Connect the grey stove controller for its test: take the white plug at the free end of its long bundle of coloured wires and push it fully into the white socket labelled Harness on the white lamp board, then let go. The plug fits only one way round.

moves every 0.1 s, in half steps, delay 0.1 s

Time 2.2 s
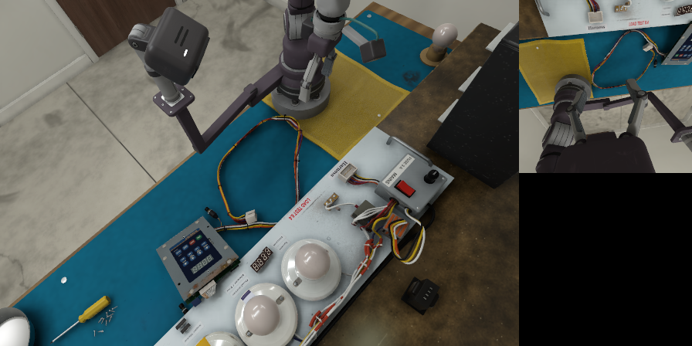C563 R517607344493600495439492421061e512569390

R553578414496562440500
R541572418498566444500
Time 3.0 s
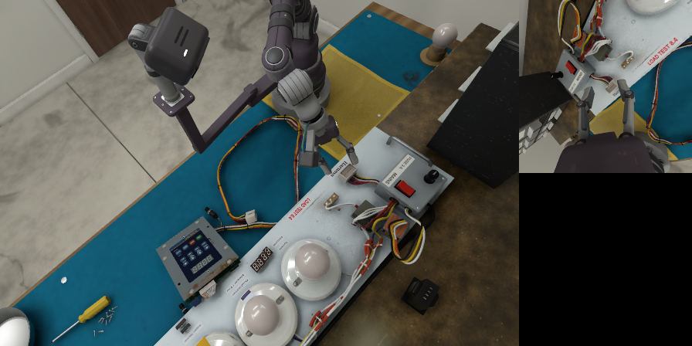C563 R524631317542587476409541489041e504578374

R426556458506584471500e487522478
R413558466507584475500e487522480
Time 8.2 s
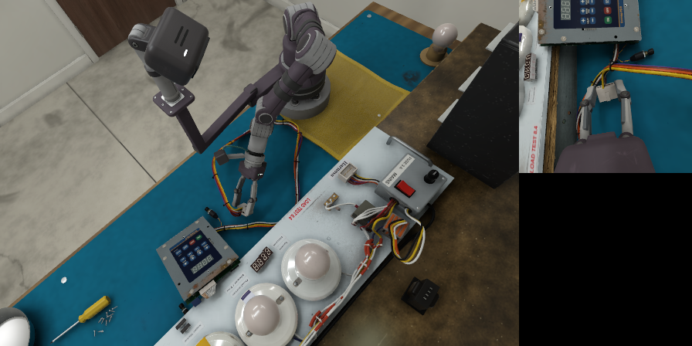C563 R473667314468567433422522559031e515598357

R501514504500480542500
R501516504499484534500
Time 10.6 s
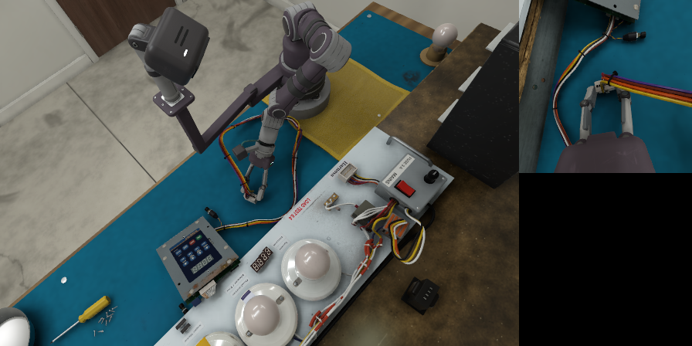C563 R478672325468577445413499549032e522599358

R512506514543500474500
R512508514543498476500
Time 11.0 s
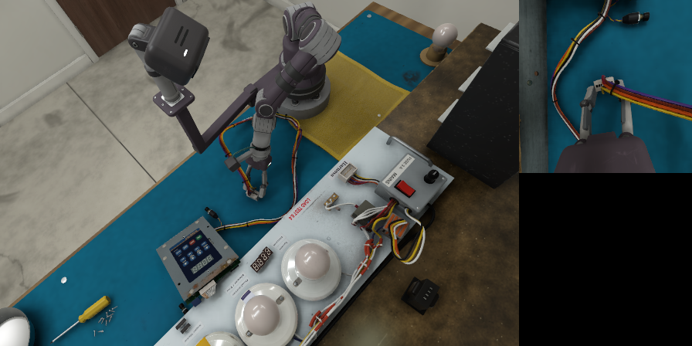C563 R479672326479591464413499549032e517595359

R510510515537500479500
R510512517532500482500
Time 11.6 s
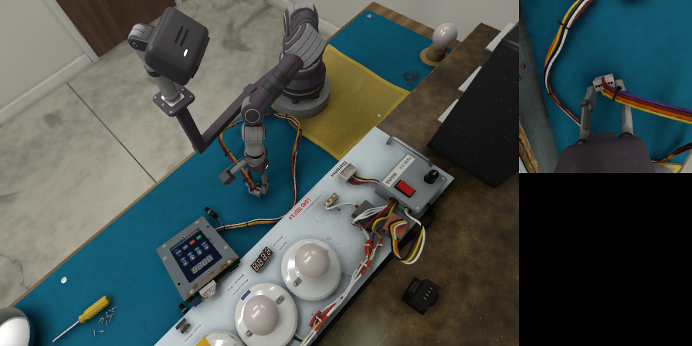C563 R480672328491598485413499549031e511595358

R505510507
hold
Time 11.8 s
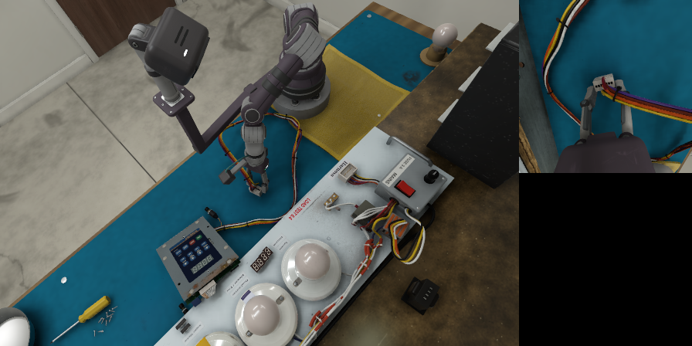C563 R481672329491599486413499549031e511595358

hold
R507484505
R510452503505504495500
R519402493501512496500
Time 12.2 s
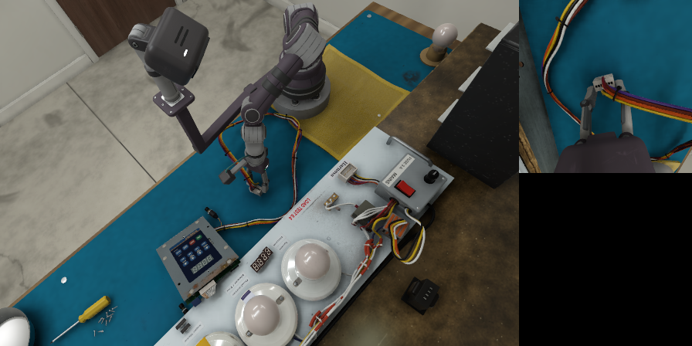C563 R481671329492599487413499549031e511595358

R530368486499524496500e516434544
R550354481499536492500
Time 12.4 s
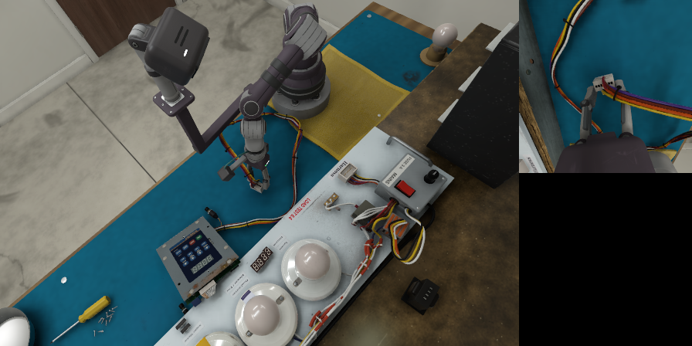C563 R482664329493599488414500551031e511591361

R564354479499548490500
R578364479498556486500
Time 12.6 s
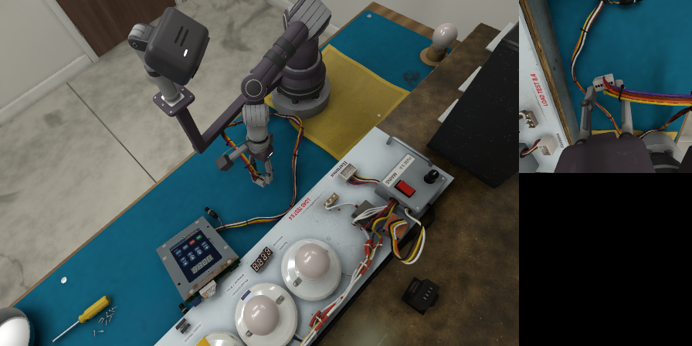C563 R486652327494599488419502559031e513585365

R584374480498562484500
R588388482496566482500
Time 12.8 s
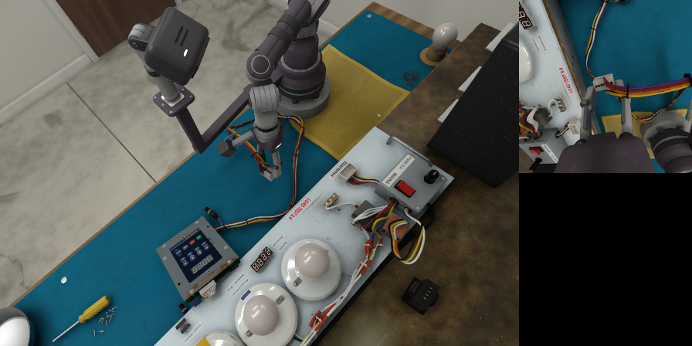C563 R493640325496599489430505571031e513580370

R589400484496566482500
R591412488493566481500
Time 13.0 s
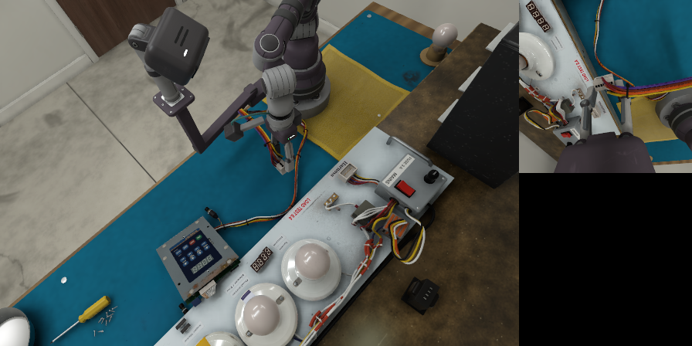C563 R500629323498599488446509584031e511578373

R592422491493566479500
R590432494493566479500
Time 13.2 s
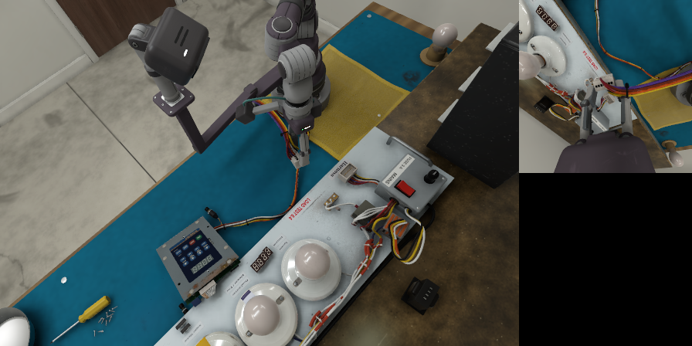C563 R508622322501599487464513592031e510577374

R588440496495566478500
R589446498493566479500
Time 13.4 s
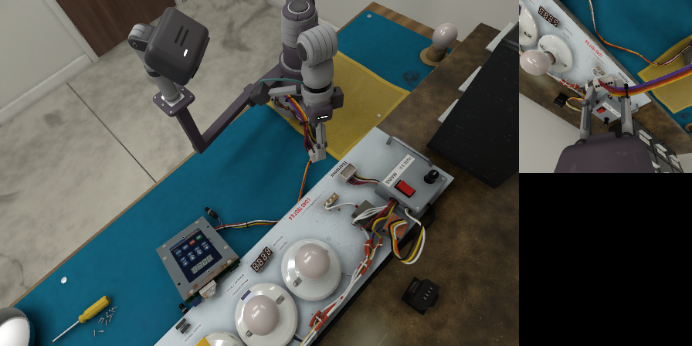C563 R516615321504599484484517597031e511576375

R587454502493564479500
R583464505495564478500
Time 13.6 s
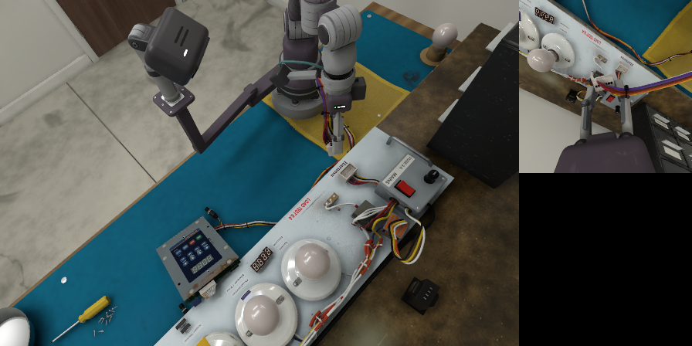C563 R524610321507598481505519598031e513576375

R578476508497566480500
R566498511502566484500
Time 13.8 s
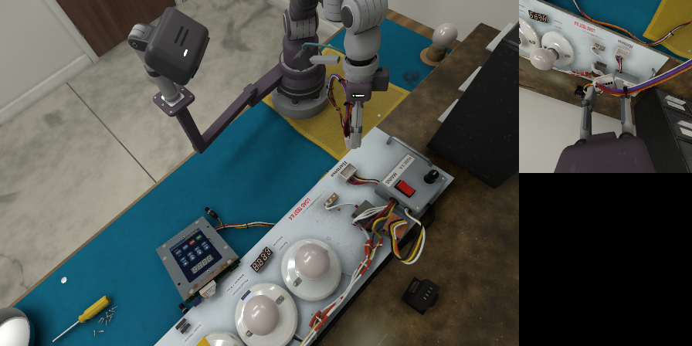C563 R531607322509597477525520595031e516576376

R550524513509564489500
R518566516522554497500
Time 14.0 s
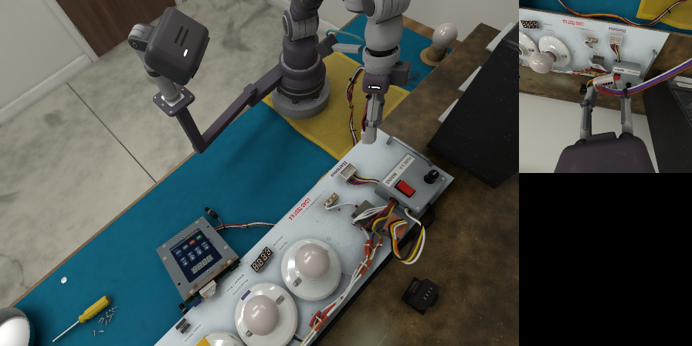C563 R538606322509597476545518588031e519576377

R486604516533542504500
R468616515535524505500
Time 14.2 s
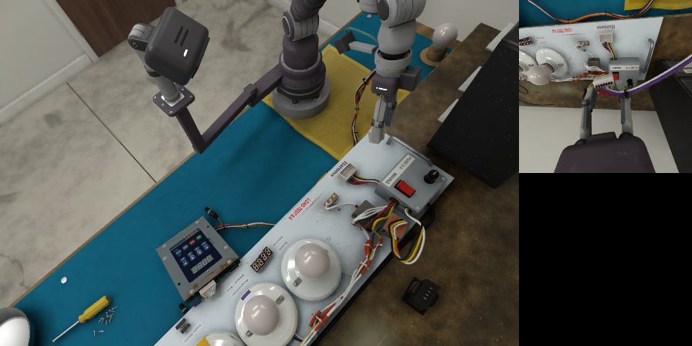C563 R541610324507597479560513579031e521576377

R463604511529512506500
R471580506521504505500
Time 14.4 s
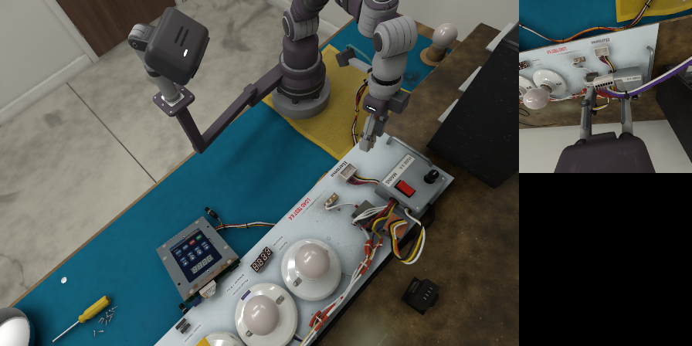C563 R538621325504599490567505574031e521577375

R480560503513502504500
R490542501
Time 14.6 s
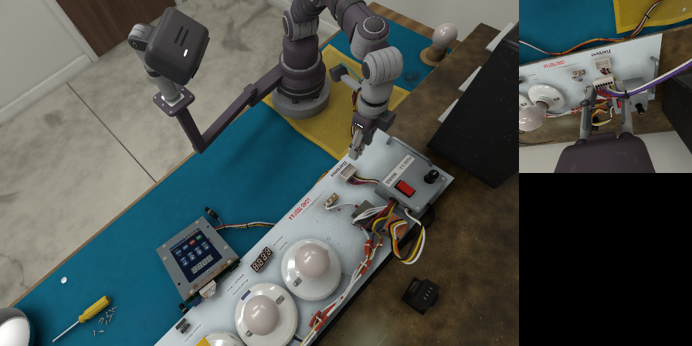C563 R535629326502600497568501573031e520579373

R494528501
R498516500
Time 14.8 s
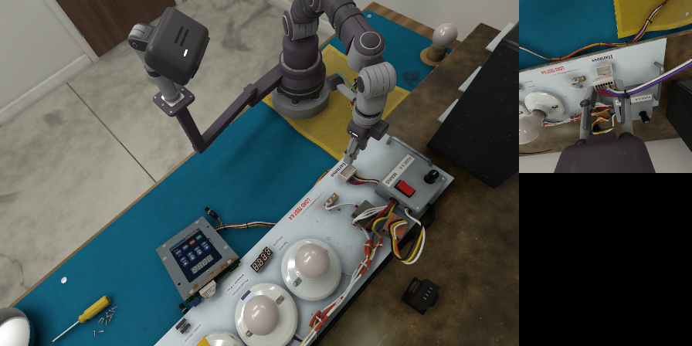C563 R534633326501600500569500573031e520580371

hold
R500502500500500500500
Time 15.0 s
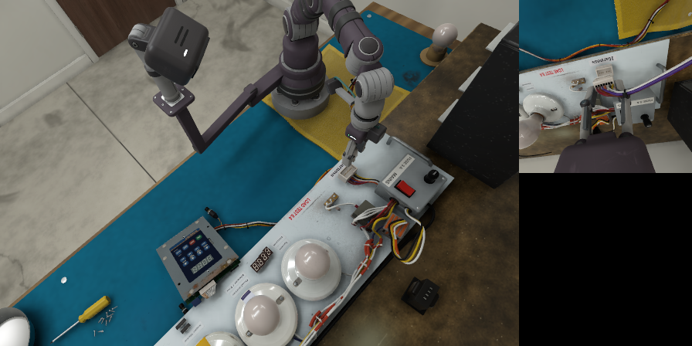C563 R533635326501600500569500573031e520580371

hold
hold
R502514498500502500500
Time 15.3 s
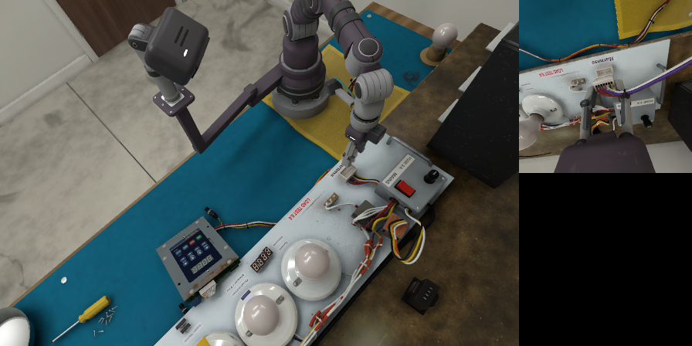C563 R533635326501600500569499573031e520580371

R503530495500506500500
R503542495500508500500
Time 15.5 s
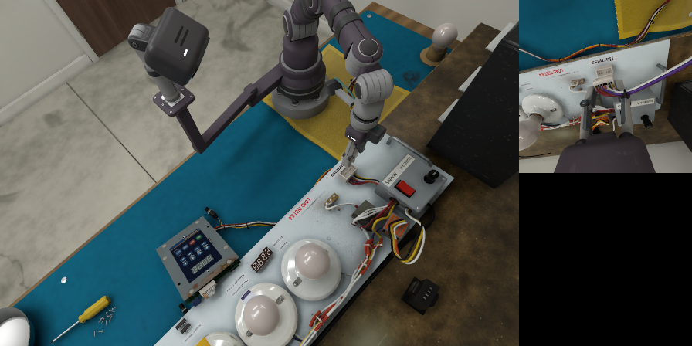C563 R534635326501600500569499573031e520580371

R503546495498508500500
R503538495
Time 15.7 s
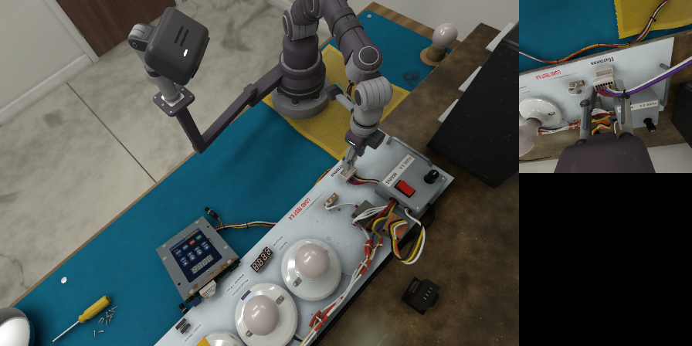C563 R534639325501600501570499571031e520581370

R502530498
R502518498
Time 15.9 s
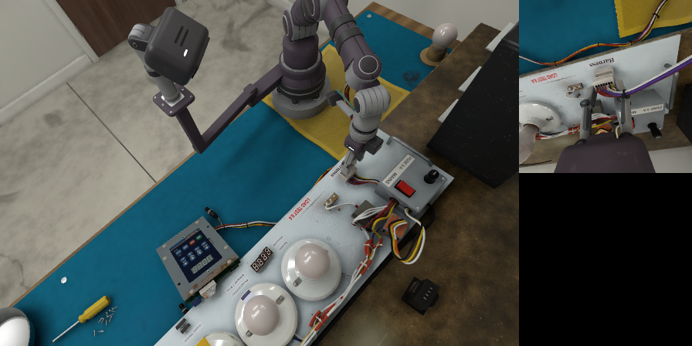C563 R534643325501600500571499570031e520582369

R500514500
R500510500
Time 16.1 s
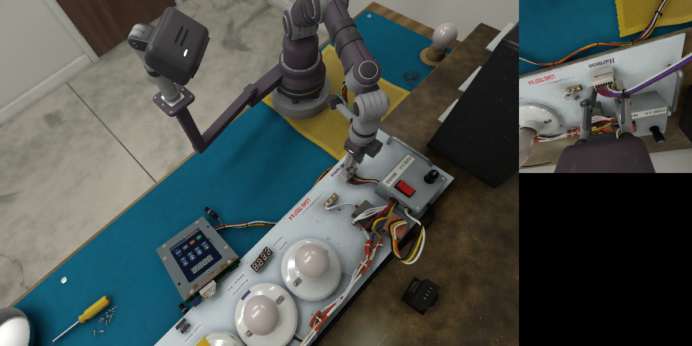C563 R534645325501600500572499570031e520582368

R500508500
hold
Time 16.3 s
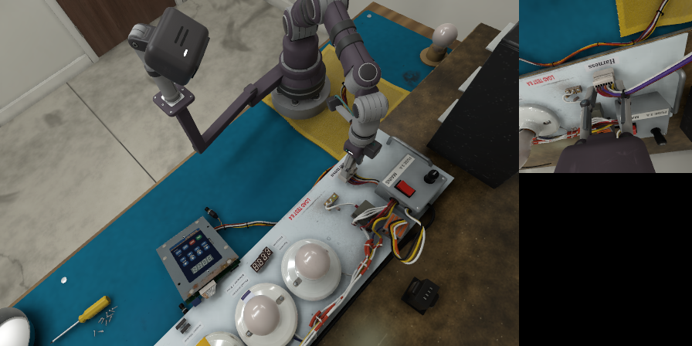C563 R534646325501600500572500570031e520583368

hold
hold
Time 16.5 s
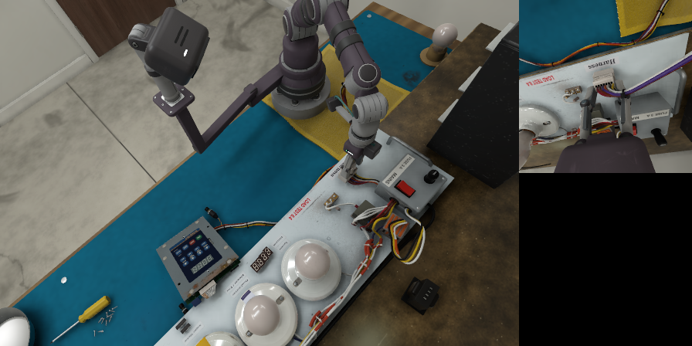C563 R534646325501600500572500570031e520583368

hold
R498504502
hold
R498506502503502504500
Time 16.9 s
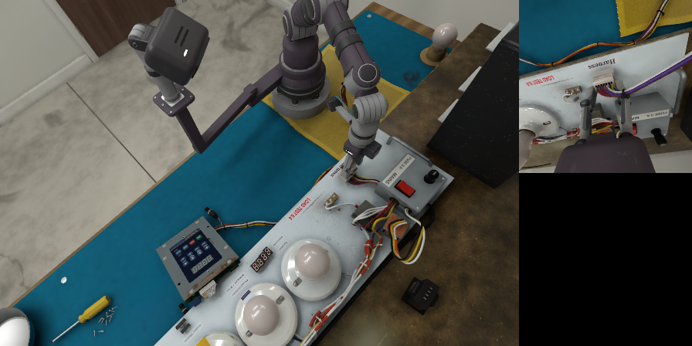C563 R534646325501600499572500570031e520583368

R498508502507500507500
R500512500512500511500
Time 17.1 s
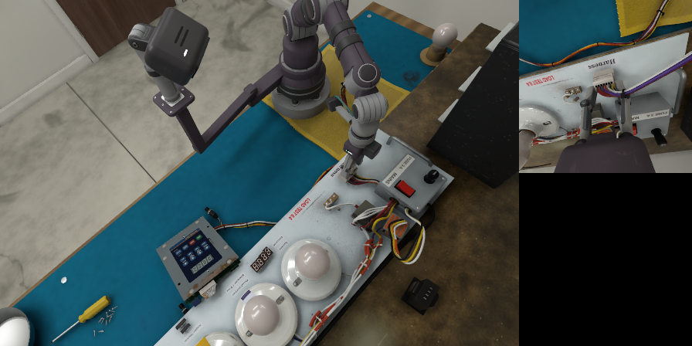C563 R534646325500600500572500570031e520583368

R502514498514500514500
R504518497514500516500
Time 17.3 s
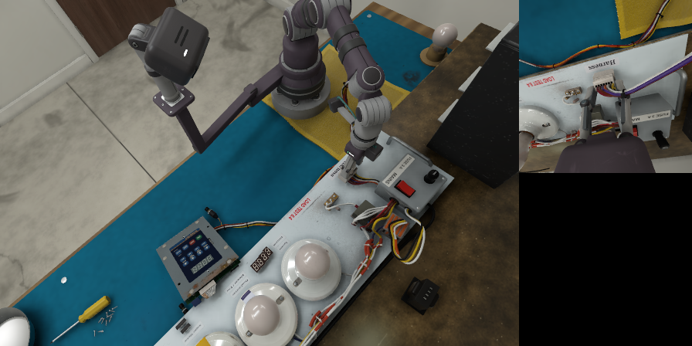C563 R534646325498600504572499570031e521584367

R504520497514500516500
R504522497510500511500
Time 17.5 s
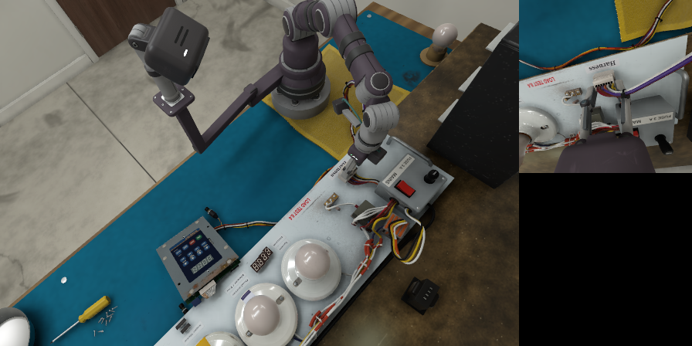C563 R535647324493599508572499570031e524587365

R502522498507500507500
R502520498505500505500
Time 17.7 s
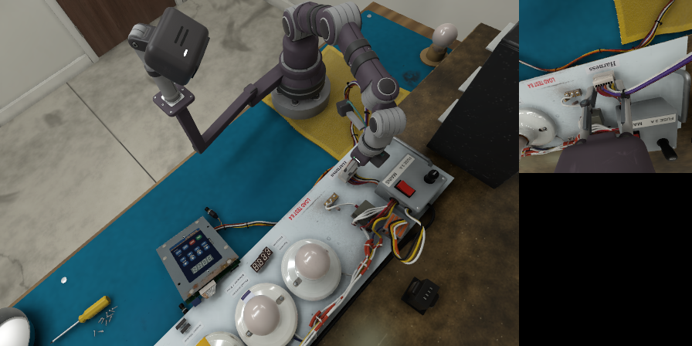C563 R535647324489599511572500570031e526590363

R502516498505502505500
R502516498
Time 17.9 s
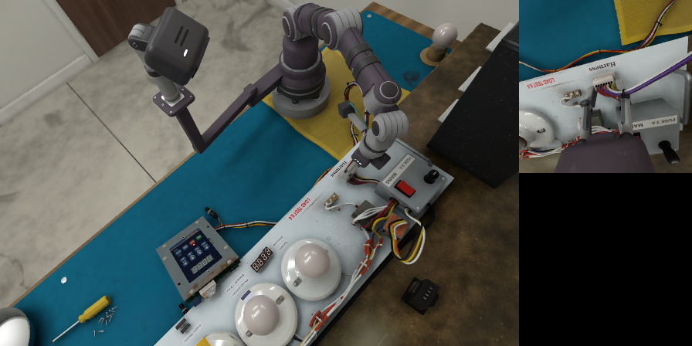C563 R535648324488598513572499570031e527592363

hold
R502516500500500500500
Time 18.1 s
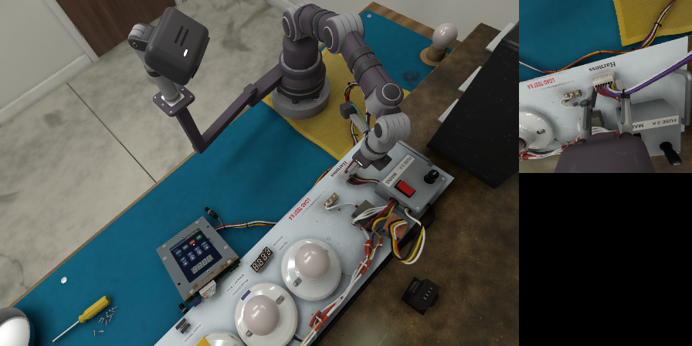C563 R535648324487598515572499569031e527594362

hold
hold
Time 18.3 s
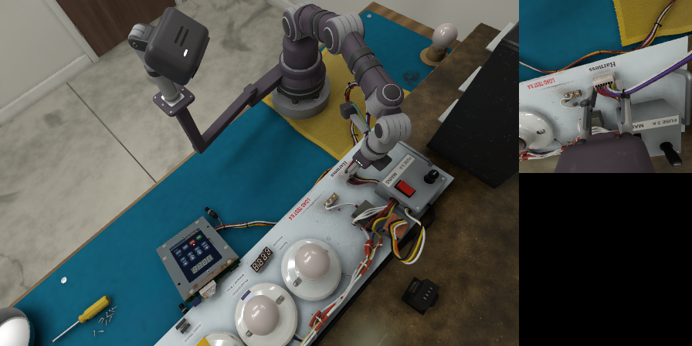C563 R535648324486598515572499569031e527594362

R500508500
R500502500
R500500500
R500498498
R500496498
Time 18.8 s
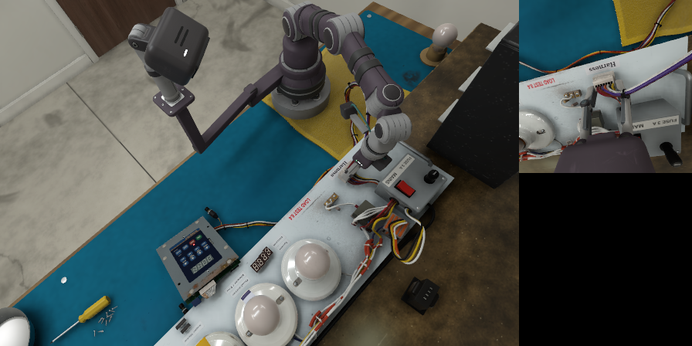C563 R535648324486598515572499570031e527594362

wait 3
R500498500498500500519
hold
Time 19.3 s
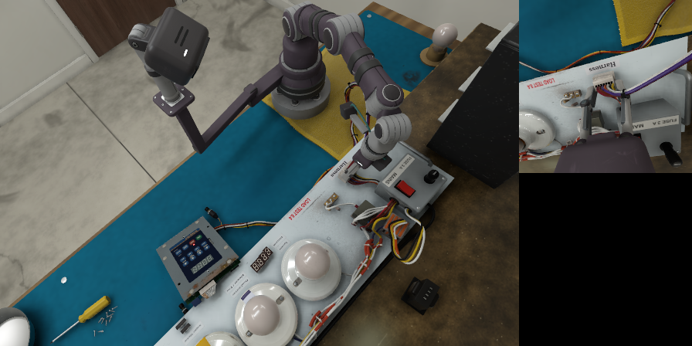C563 R535648324487598515572499570031e527594362

R500500500
R500498498
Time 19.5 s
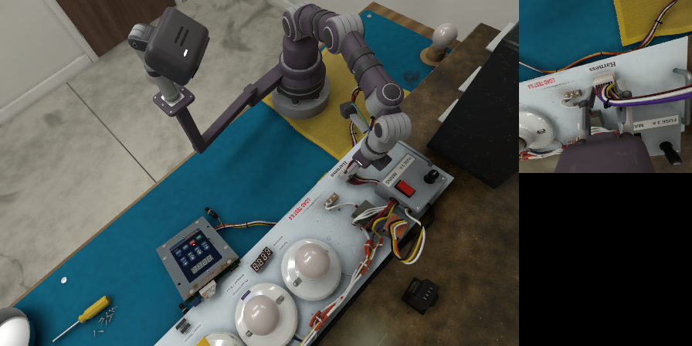C563 R535648324487598514572500569039e527594362

R500488500
R500474498
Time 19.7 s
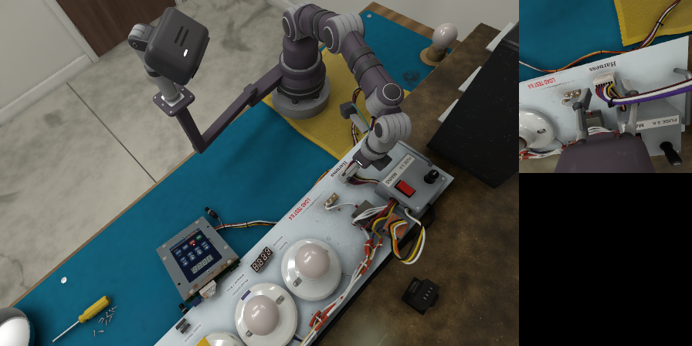C563 R535648324486598514572500569050e527594362

R495456497496500499500
R491438493492500497500
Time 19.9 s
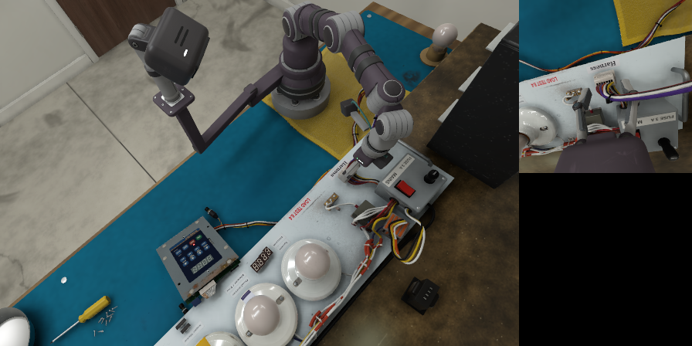C563 R535645324486598514572500569050e527594362

R480424485481500495500
R470420476473500492500
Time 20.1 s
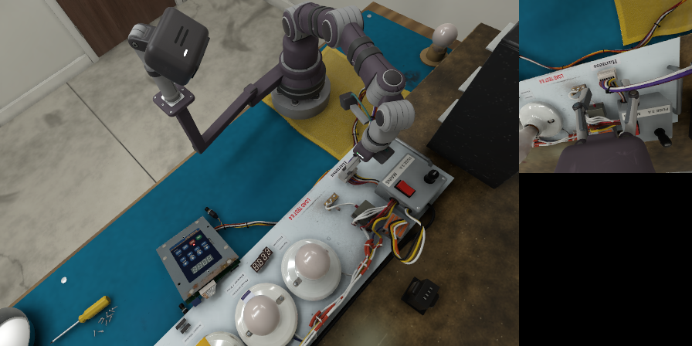C563 R534639323488599511572501569050e527592363

R462430471464500489500
R459444469462500489500
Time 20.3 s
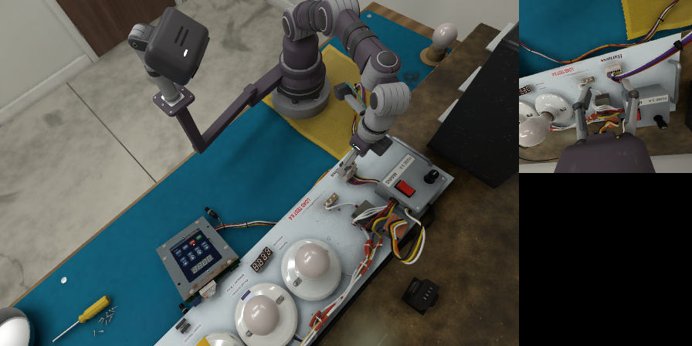C563 R531632320490600502572506569050e525588365

R459460469460500489500
R459470469462500489500
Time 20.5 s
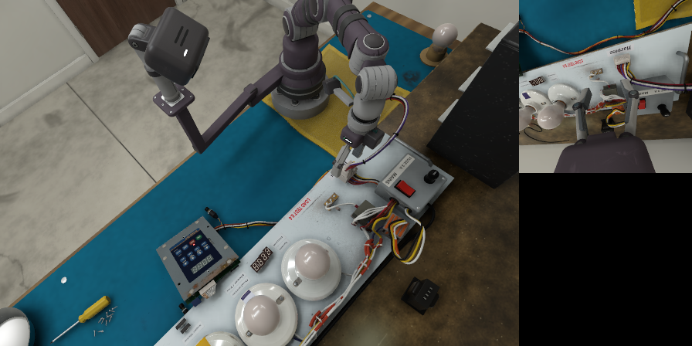C563 R528627318494599490572511568050e522583368

R464480473466500490500
R471488478473500492500
